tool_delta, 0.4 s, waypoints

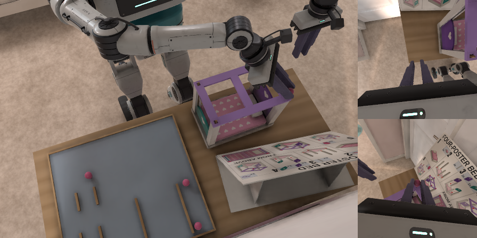R 301 718 396, 66 73 -18, -27 0 -96, 22. L 389 787 579, 3 99 -10, -94 0 -34, 20. Base. Camera 963, -1 92 40, 100 1 0

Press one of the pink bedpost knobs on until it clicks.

R492500507501500499479 B500500500
